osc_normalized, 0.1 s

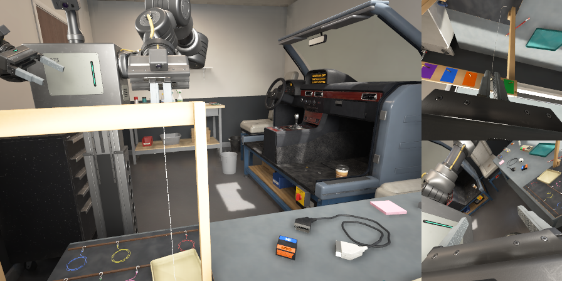R 318 2 504, -8 86 -50, 91 -14 -38, 110. L 772 396 403, 64 3 -77, -5 100 0, 8. Camera 1174 427 452, -96 13 -24, 14 99 -3

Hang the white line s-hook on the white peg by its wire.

[0.000, 0.000, 0.000, 0.000, 0.000, 0.000, -1.00, 0.000, 0.001, -0.004, 0.000, 0.000, 0.000, 0.86]
